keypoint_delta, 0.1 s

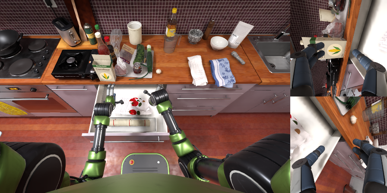R 83 754 469, 18 58 79, 47 -76 45, 71, tips 0 -45 146, 12 43 147, -12 43 147. L -216 720 460, -1 25 97, 0 97 -25, 71, tips 0 45 145, 12 -44 146, -12 -44 147. Base. Head 0 60. Camera 1682, 0 87 50, 100 0 0

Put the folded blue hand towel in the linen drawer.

R506508493506486521485461515t500501500i500500500m500500500 L529507503501499503502490501t500500500i500500500 B500500500 E500500
